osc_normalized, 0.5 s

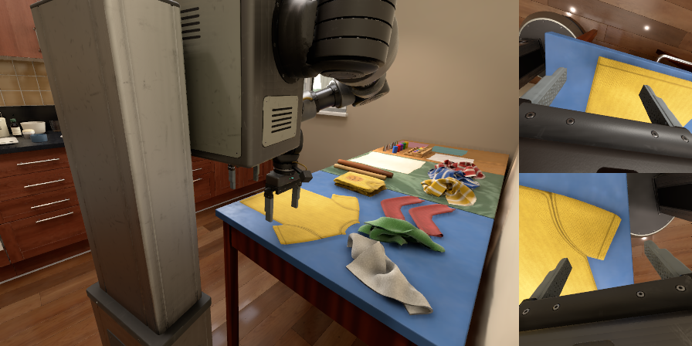R 275 -78 929, 0 0 -100, -98 20 0, 110. L 402 150 928, 0 0 -100, 98 -20 0, 110. Base. Camera -308 -358 1266, 80 50 -33, 53 -85 2

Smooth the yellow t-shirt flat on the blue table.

[-0.001, -0.001, -0.022, 0.000, 0.000, 0.000, -1.00, -0.002, 0.001, -0.025, 0.000, 0.000, 0.000, -1.00, 0.000, 0.000, 0.000]
